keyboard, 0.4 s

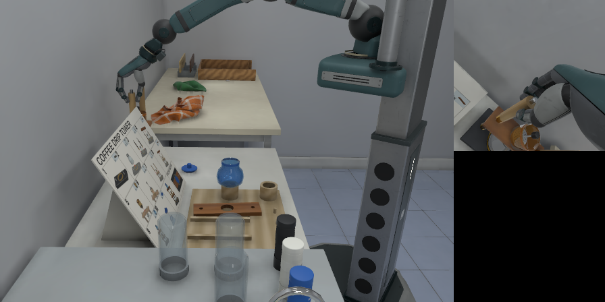R -303 324 1254, 0 100 0, -100 0 -9, 14, tips 15 30 125, 24 60 126, 7 59 125. Base. Camera 600, 1 37 93, 100 -2 0

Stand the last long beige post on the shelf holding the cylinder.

> f15 x14
